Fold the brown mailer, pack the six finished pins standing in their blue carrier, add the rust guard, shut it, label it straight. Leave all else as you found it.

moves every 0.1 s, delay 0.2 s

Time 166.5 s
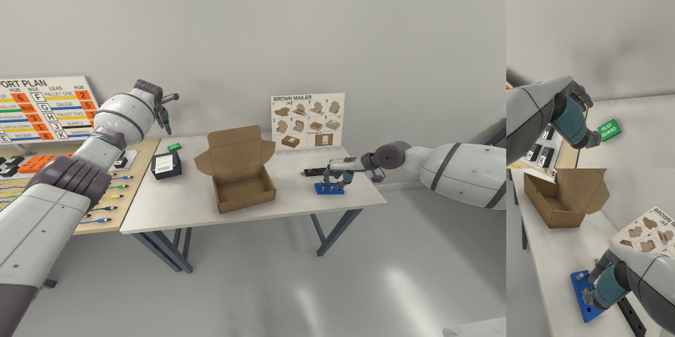C545 R586639371500600500427500568011t521536653i523580655m509554588e666555264 L381621447500600500559500419061t521483653i530401654m506401654e394577311 E493545

R472501553
R473504551m500500503e473518546
R476508542m499500503
R483513530
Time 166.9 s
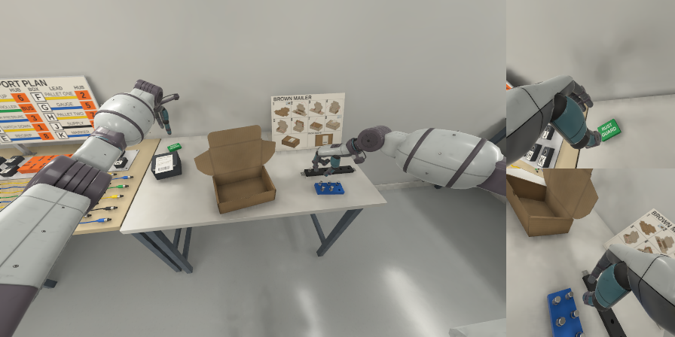C545 R575639390499600499427500568011t521535653i523580655m509554591e657563281 L381622447500600500559500419061t521483653i530401654m506401654e394577310 E493545

R492519515
R499519504
R501512500
hold
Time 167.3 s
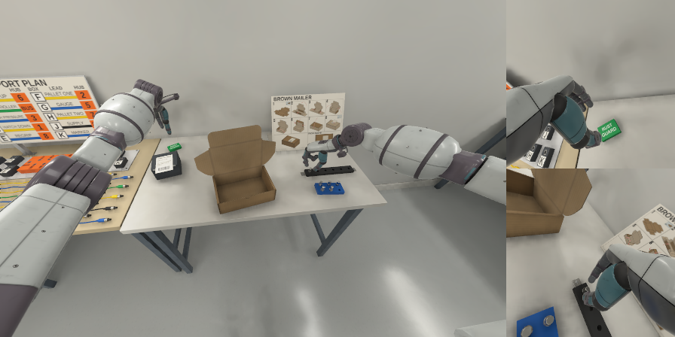C545 R571645399500600499427500568011t521535653i523581655m508554593e651568289 L381621447500600500559500419061t521483653i530401654m506401654e394577310 E493545

hold
Rt500502500i500497500
R500501499t501504500i501495500
hold
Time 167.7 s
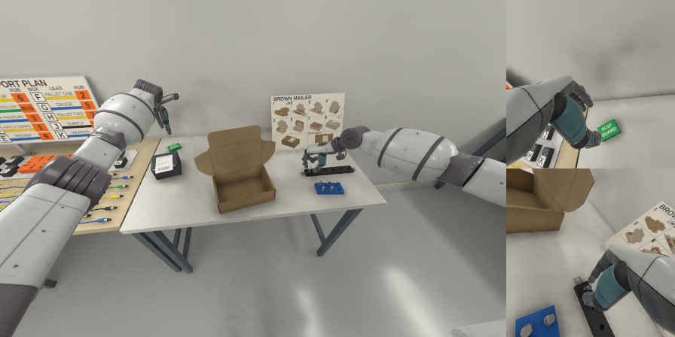C545 R571646399500600500427500568011t521536653i523580655m508554593e651568289 L381621447500600500559500419061t521483653i530401654m506401654e394577310 E493545

Rt500504500i500495500
Rt500503500i500495500
Rt500503500i501495500
Rt500504500i501495500
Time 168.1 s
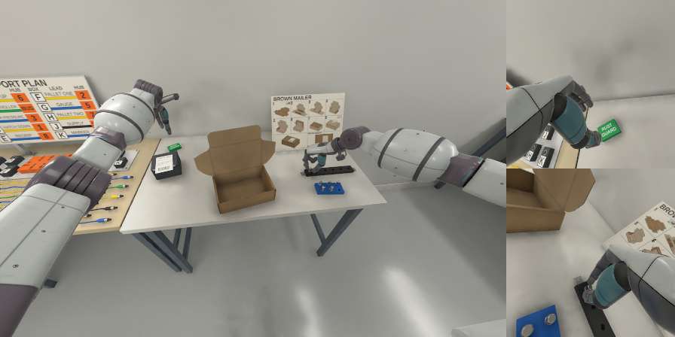C545 R571646398500600500427500568003t522541653i524574655m508554593e651568289 L381621447500600500559500419061t521483653i530401654m506401654e394577310 E493545

Rt500501500i500499500
Rt500503499i500496498m500500499
Rt501509497i502491496m501500496
Rt501513496i502486495
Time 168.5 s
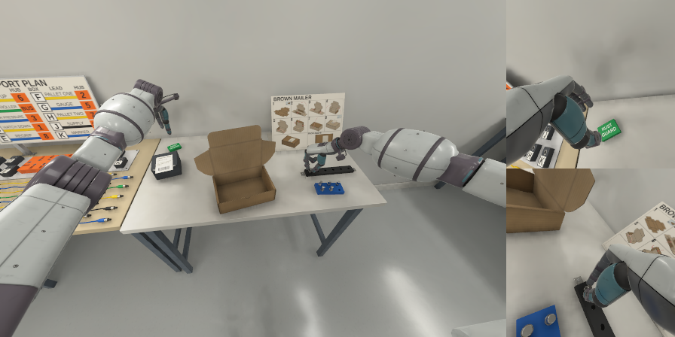C545 R571646398500600500427500568001t522542653i524571655m508554593e651568289 L381621447500600500559500419061t521483653i530401654m506401654e394577310 E493545

Rm500500496
R500496500i502488496m500500496
R500489500t502512496m500500496
R502479499m500500496
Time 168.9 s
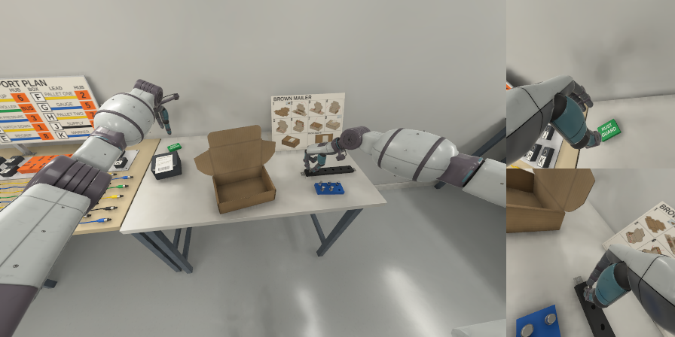C545 R571646398500600500427500568000t520543653i524570654m509554587e651568289 L381621447500600500559500419061t521483653i530401654m506401654e394577310 E493545

R506471494
R514470484t503512497m500500496
R525481471
R534494461m500500497e525480461
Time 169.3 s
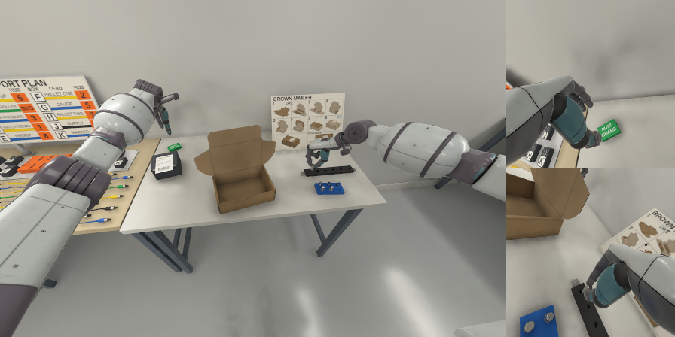C545 R572637397500600500427500568000t520543652i525570654m509554583e653566287 L381621447500600500559500419061t521483653i530401654m506401654e394577310 E493545

R539501457m500501498
R539500458
R538502457
R532507463
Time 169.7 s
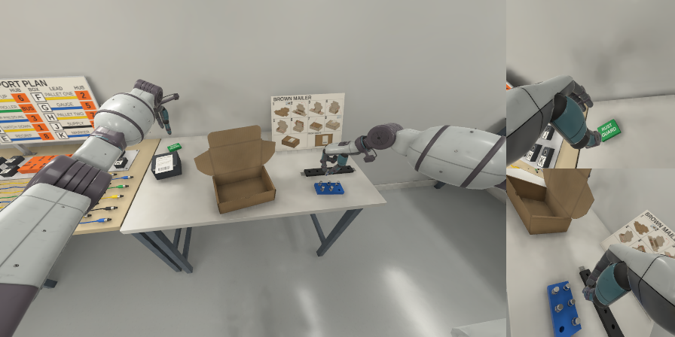C545 R588634380500600501427500568000t520543653i525570654m509555580e664556268 L381621447500600500559500419061t521483653i530401654m506401654e394577311 E493545

R520518478
R508524491t504512496m500501499
R502516499
R500505501
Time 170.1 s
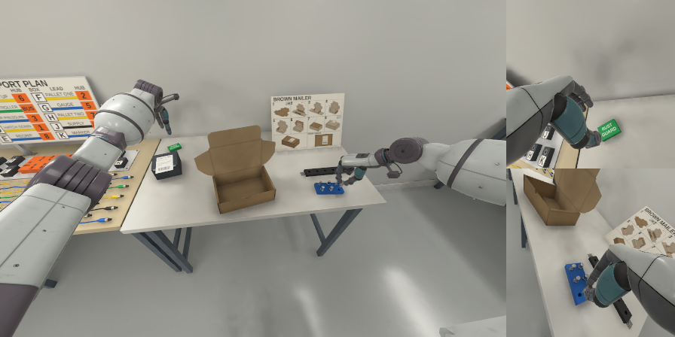C545 R597640369500600500427499568000t521543653i525570654m509556579e668552259 L381621447500600500559500419061t521483653i530401654m506401654e394577311 E493545

hold
hold
hold
hold
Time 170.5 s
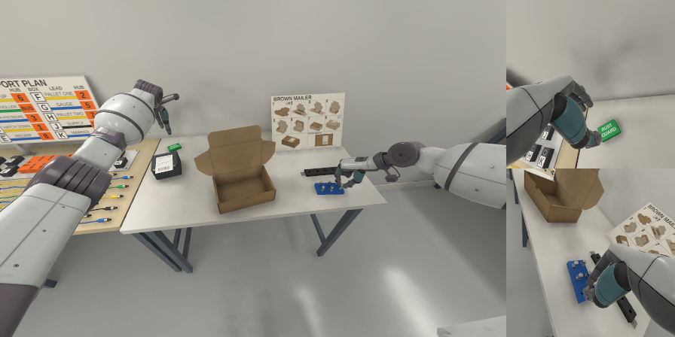C545 R597641369500600500427500568000t521543652i525570654m509556579e668552258 L381622447500600500559500419061t521483653i530401654m506401654e395577310 E493545

R500501501
R500502501
R500502500
R500502499
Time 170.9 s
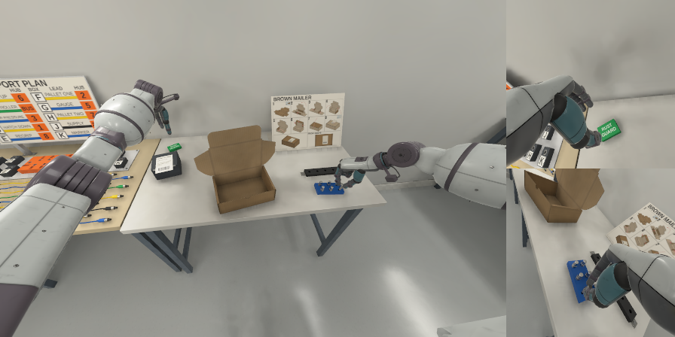C545 R597642369500600500427500568000t521543652i525570654m509556579e668552258 L381622447500600500559500419061t521483653i530401654m506401654e394577310 E493545

R501502500t505512496
R501503500
R500503500
R499503500
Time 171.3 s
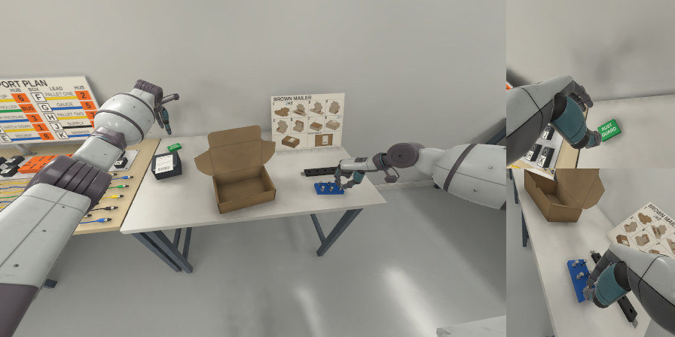C545 R598642369500600500427500568000t522543652i525570654m509556579e668552259 L381621447500600500559500419061t521483653i530401654m506401654e394577311 E493545

R500504500
R500505500
R500505499
R500505499
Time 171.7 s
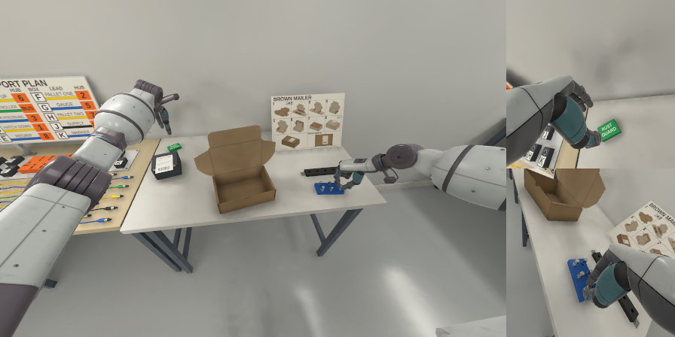C545 R598644369500600500427500568000t523543652i525570654m509556579e668553259 L381622447500600500559500419061t521483653i530401654m506401654e395577310 E493545

R500504500
hold
R500500500
hold
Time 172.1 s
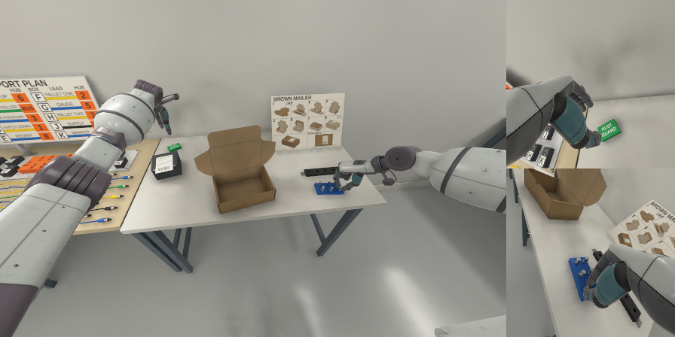C545 R597646369500600500427500568000t523543652i525570654m509556579e668554259 L381622447500600500559500419061t521483653i530401654m506401654e394577310 E493545

Rt502510497i501490497
Rt501504499i500496499 L500502500
Rt500499500i501500500 L500505500
R499490500i501500500 L500507501
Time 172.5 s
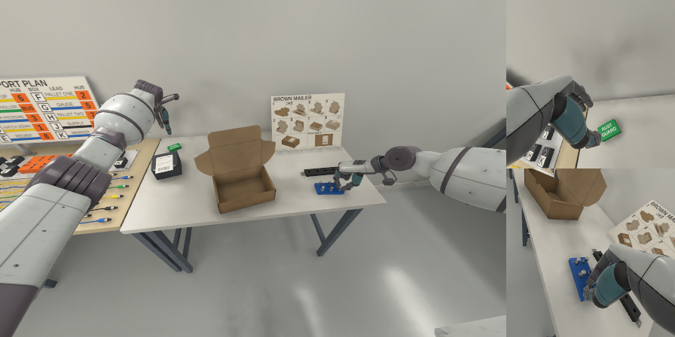C545 R597646369500600500427500568000t522543652i524570655m509556579e668554259 L381622447500600500559500419061t521483653i530401654m506401654e395577310 E493545

R498477501i500501500 L500507501
R496475502500506500500t501500500 L499506501500499500500
R495484501500513500500t500498500i499502500 L499507500
R493492501500518500500t500493500i499508499m500500502 L499507500
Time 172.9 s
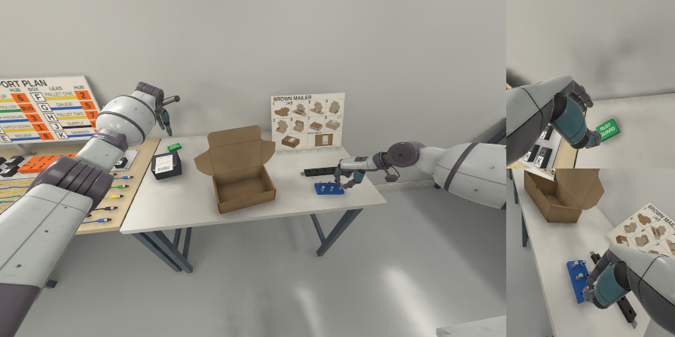C545 R597639369500600500429500570003t522541653i525572655m509556579e668552258 L381625447500600500559500419061t521483653i530401654m506401654e395577311 E493545

R493494503500519500500t499493500i498508499m500498505 L500507500
R492495503500519500500t499496500i499506500m500498509 L500506501
R491495503500518500500t499500501m500499505 L500507501
R491494502500518500500m500498505 L499506501
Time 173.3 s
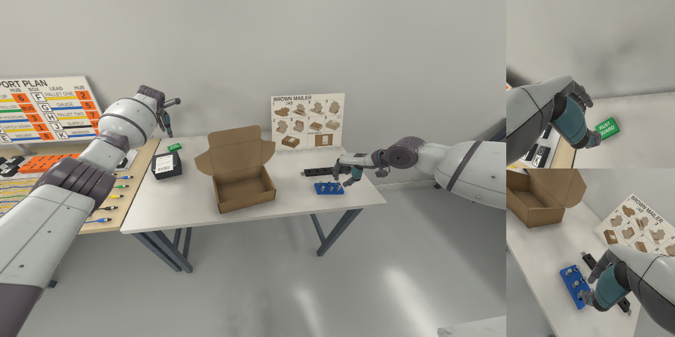C545 R594636370500600499449500586012t522535653i523580654m509554584e669551257 L381628447500600500560500420061t521483653i530401654m506401654e396578311 E493545

R492495502500519500500m500499505 L499507500500499500500
R491495502501519499500m500499504 L500507501
R491495503501519499500m500501503e497503510 L500507501
R491495503500518500500m500501502 L500507501
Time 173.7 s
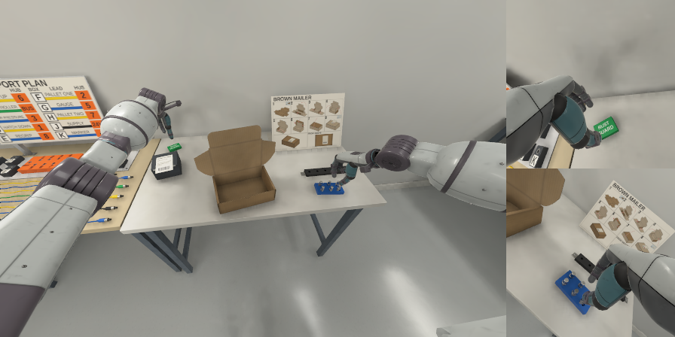C545 R591634371500600500474500597011t521536654i523581655m509553590e668552259 L381630448500600500560500420061t521483653i530401654m506401654e397579311 E493545

R492495503500518500500 L500507501
R494496502500513499500m500501501 L500503501
hold
L500501499
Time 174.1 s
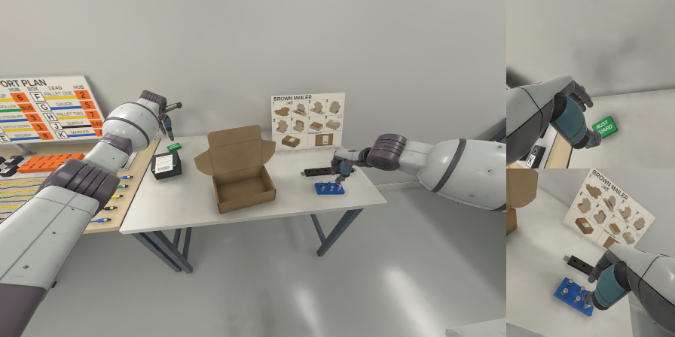C545 R588631372500600500498500600011t521536654i523580655m509554592e667554263 L381632448500600500560500420061t521483653i530401654m506401654e398579311 E493545

hold
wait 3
L499499499
L499499499
hold
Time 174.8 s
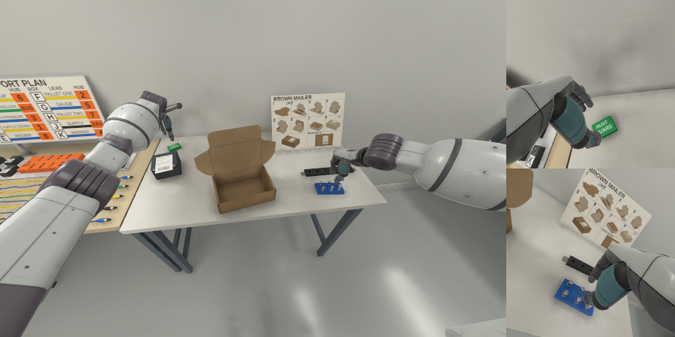C545 R587631372500600500498500600011t521536654i523580655m509554593e667554263 L381632447500600500560500420061t521483653i530401654m506401654e398580311 E493545

hold
Rt500499500i500502501m500500501
Rt500491501i500512502m499500508
Rt500475502i501524502m498507532
Rt500462500i501538499m497539554
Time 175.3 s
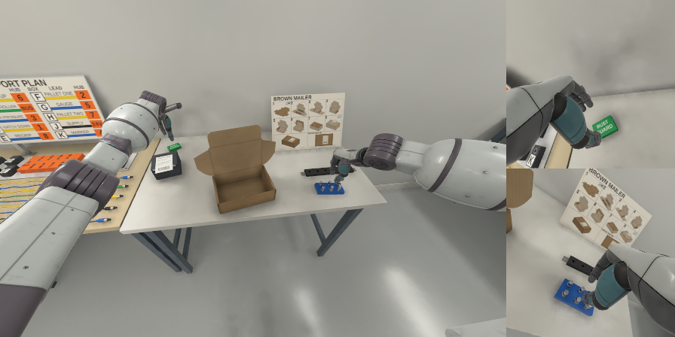C545 R587631372500600500498500600013t521535654i523582655m509554593e666554263 L380632447500600500560500420061t521483653i530401654m506401654e397580311 E493545

Rt500462498i506533498m497565549
Rm499558525
Rt500488497i504510498m501533505
Rm501518500
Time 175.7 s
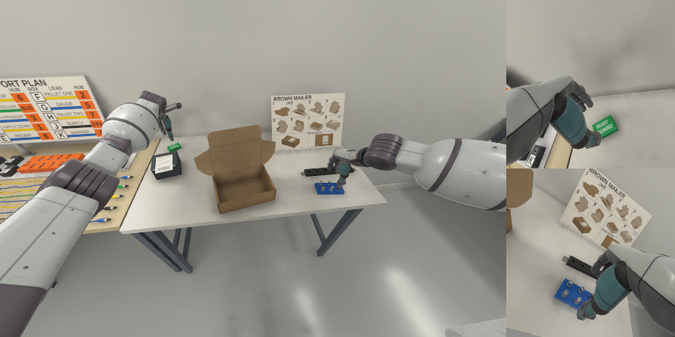C545 R587631372500600500498500600100t521493654i527624655m505604653e667554263 L380632447500600500560500420061t521483653i530401654m506401654e397580311 E493545

hold
hold
hold
hold
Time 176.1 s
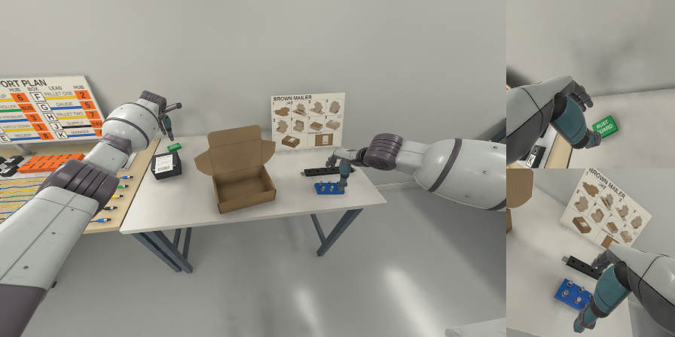C545 R587631372500600500498500600119t521487652i529630653m506630655e667554263 L380632447500600500560500420061t521483653i530401654m506401654e397580311 E493545

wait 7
Rt500502501i500497501m500497500 L501503500m500499500
Rt500505502i500495501m500498500 L502507501m501500500
R500501500m500495500 L502510501m500501500
Rt500506502i500498501m499500500 L501510500t500499500i500501500
R500501500t500510502i500496501m500498500 L500510499
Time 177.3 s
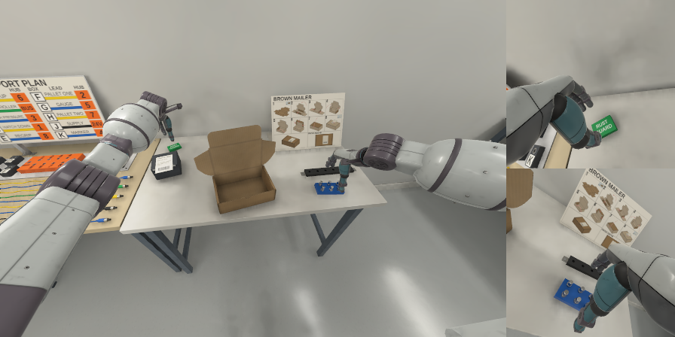C545 R587631372500600500498500600117t521490653i529625655m506628655e667554263 L381634447500600500560500420061t521483653i530401654m506401654e398580311 E493545

Rt500502500i501496500m500498500 L499510500t500498500m500501500
R499501500t500500499i501498499m500495500 L499510500t500497500i500501500
Rt500498499i500503498m500495500 L500509500t500493500i500504500m500502500
R500501500i500499498m500495500 L500510500t500499500i500500501m500501500
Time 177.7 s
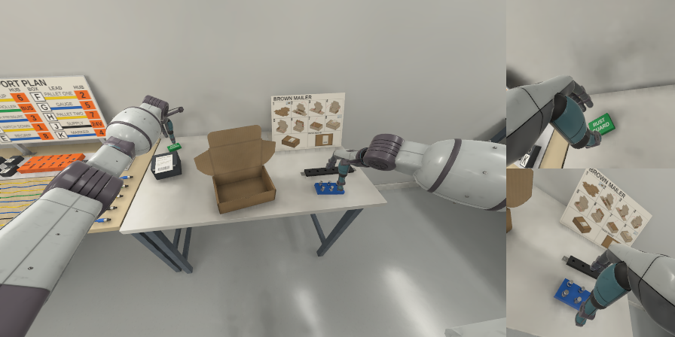C545 R587632372500600500498500600105t521496654i529619657m506626655e667554263 L381637447500600500560500420059t521482653i530402654m506402654e399581311 E493545

Rt500502499i500498499m500495500 L500510500t500496500i500503500m500502500
R500501500t500504499i500496500m500495500 L500509500t500502500i500501500m500501500
Ri500495500m500495500 L500509500i500501500
Rt500504500i500495500m500495500 L500508500
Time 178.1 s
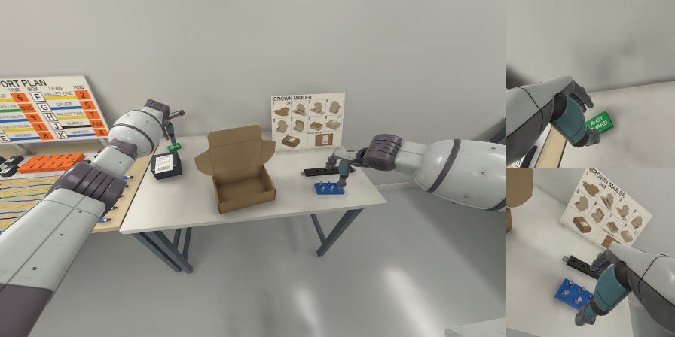C545 R587632372500600500498500600101t521497654i530618655m506618655e666554263 L381642447500600500560500420052t521477653i530405655m506404654e400583311 E493545

R500501500t500504500i500496500m500495500 L500508500
Rt500504500i500495500m500495500 L500507500
R500503499t500505500i500495500m500495500 L500507500
R499512499t500504500i500495500m500495500 L500507500
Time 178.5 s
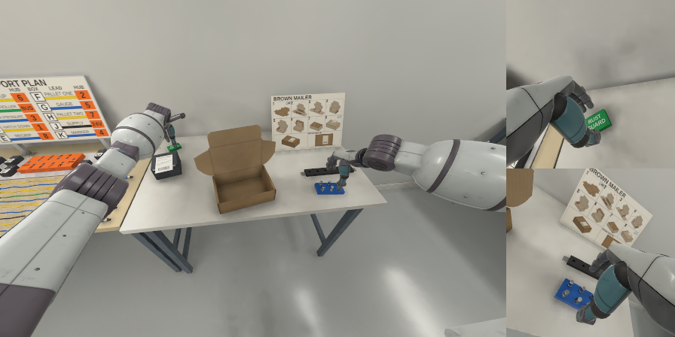C545 R587632372500600500498500600090t522502653i530612655m506612655e666554264 L381645447500600500560500420054t521479653i530405655m506405654e402584311 E493545

R499522500t500504500i500495500m500495500 L500508500
R500530500t500504500i500495500m500495500 L500508500
R500531500t500504500m500497500 L500508500
R500530500t500504500 L500507500
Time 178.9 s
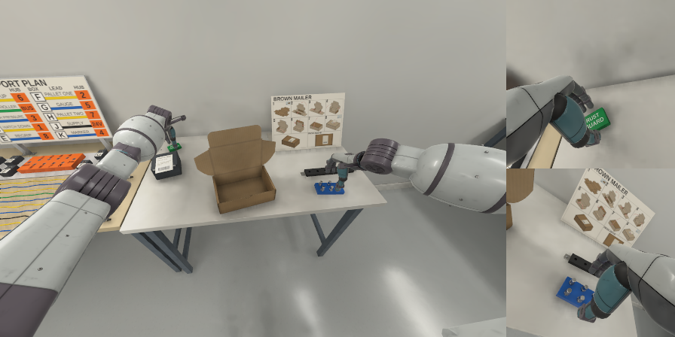C545 R587638372500600500498500600078t522507653i530606655m506606655e666557265 L381648447500600500560500420054t521479653i530405655m506405654e403584311 E493545

R500526500t500502500i500498500m500499500 L500507500
R500517499t500507500i500495500m500497500 L500504500
Rt500502500i500501500m499500500
Ri500502500m500501500
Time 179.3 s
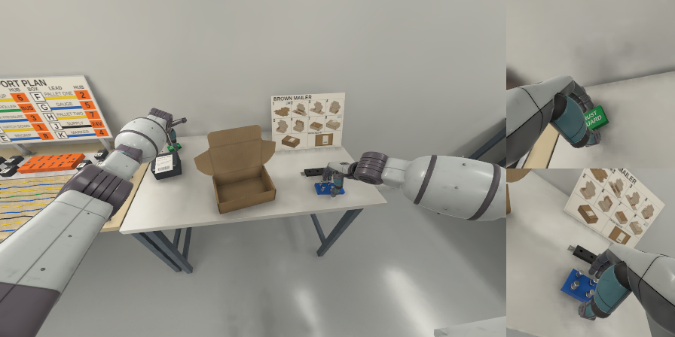C545 R587650372500600500498500600072t522511653i530602655m506603655e664561266 L381651447500600500560500420054t521479653i530405655m506405654e404585312 E493545

Rt500501500i500498500m500498500 Lt500499500i500502500m500502500
Rt500504500i500493500m500494500 L500501500t500495500i500506500m500505500
Rt500508500i500490500m500490500 Lt500492500i500509500m500508500
Rt500510500i500489500m500489500 Lt500490500i500510500m500510500
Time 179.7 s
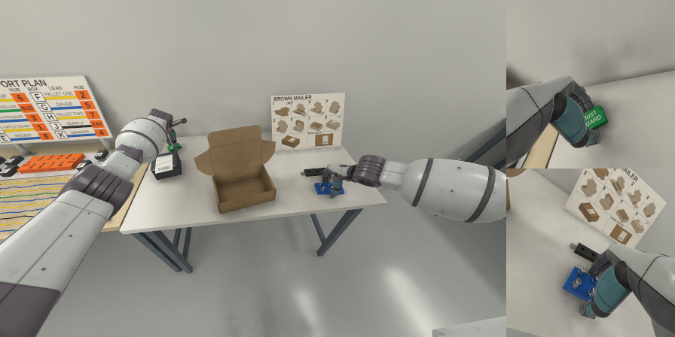C545 R587651372500600500498500600067t522514653i530601655m506602655e664561266 L381651447500600500560500420052t521479653i530406655m506406654e404585312 E493545

Rt500511500i500499500m500494500 Lt500490500m500511500
Rt500499500i500499500m500500499 Lt500498499i500503499m500500499
Rt500505499i500495499m500498499 Lt501491498i500506498m500500498
Rt501512498i500489498m500495498 Lt501483496i500510497m500503498
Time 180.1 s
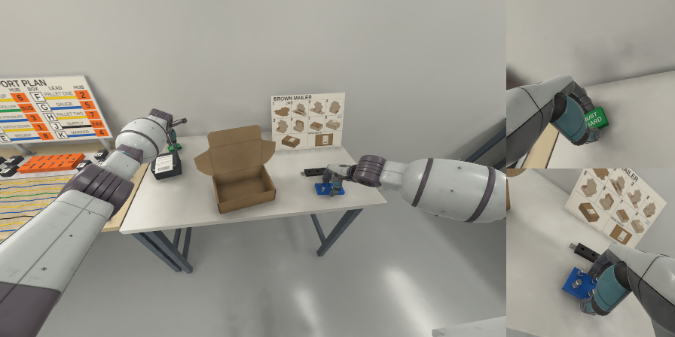C545 R587651372500600500498500600053t522521654i530594655m506593655e664561266 L381651447500600500560500420040t521474654i530413655m506413656e404585312 E493545

R500498500t501517497i500488498m500494499 L500498500t501482497
R500489500 L500490500t502482497i500512498m500506499
R500478501t501518497i500487498m500493499 L500478500e491493498
R500461501 L500462500i499512497e487487498
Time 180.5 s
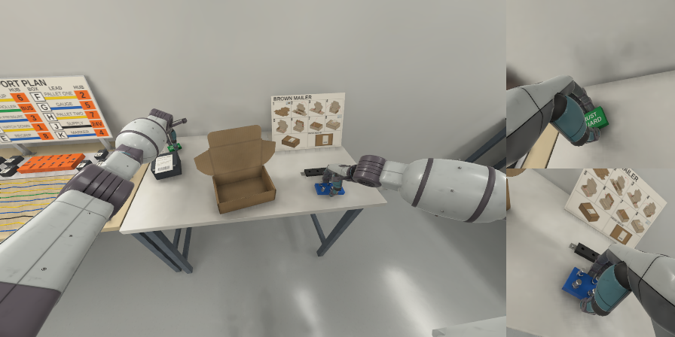C545 R587650372500600500498500600051t522521653i530592655m505593654e665560266 L381651447500600500560500420039t521473653i530414655m506412654e403585311 E493545

R500448500 L499450499t501482496
R500442499 L500445499
R499447499 L500448499
R500467500 L501468500
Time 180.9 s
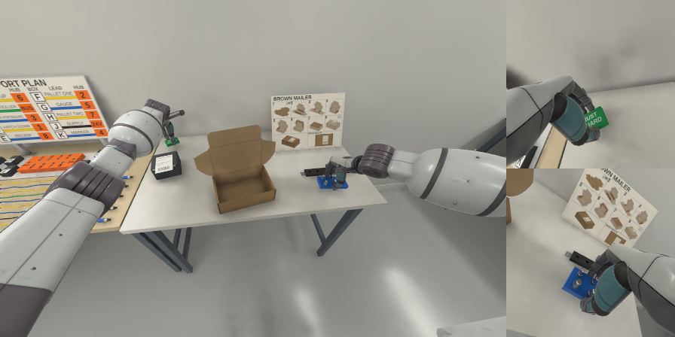C545 R587634372500600500498500600051t522521653i530592655m505593655e666554263 L381635448500600500560500420039t521473653i530414655m505413654e397580311 E493545

R500487501 L500487501
R500500501
hold
hold
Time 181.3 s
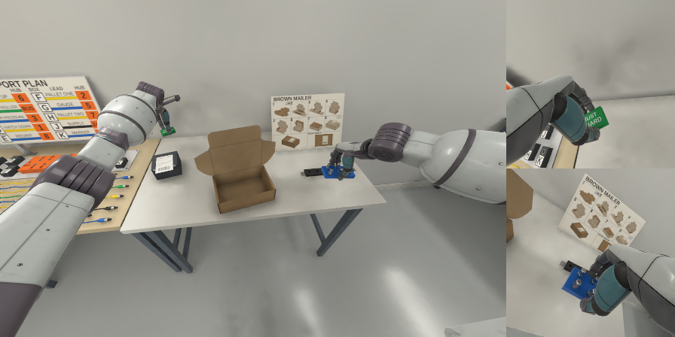C545 R587623372500600500498500600051t522521653i530592655m505593655e667553263 L381624448500600500560500420039t521473653i529414655m505413654e396577312 E493545

hold
R500498499 L500499498
R500498499
L499500499
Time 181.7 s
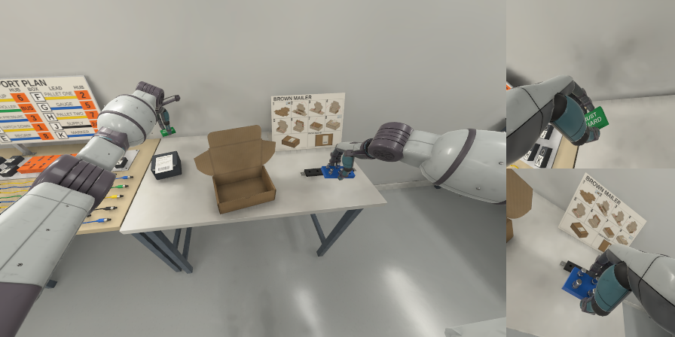C545 R587623372500600500498500600051t522521653i530592655m505593655e667552262 L381624448500600500560500420039t521473653i529414655m505413654e396577311 E493545

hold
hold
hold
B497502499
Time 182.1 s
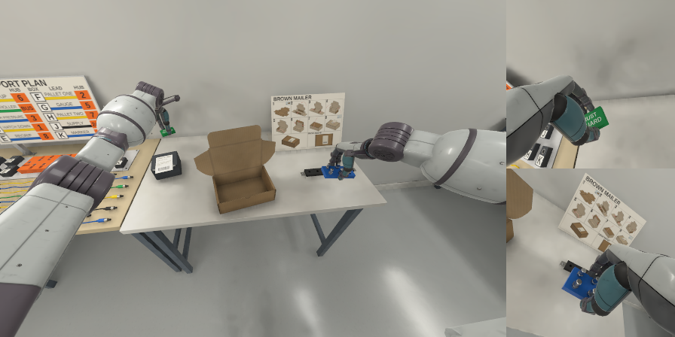C545 R587623372500600500498500600051t522521653i530592655m505593655e667552262 L381624447500600500560500420039t521473653i529414655m505413654e396577311 E493545

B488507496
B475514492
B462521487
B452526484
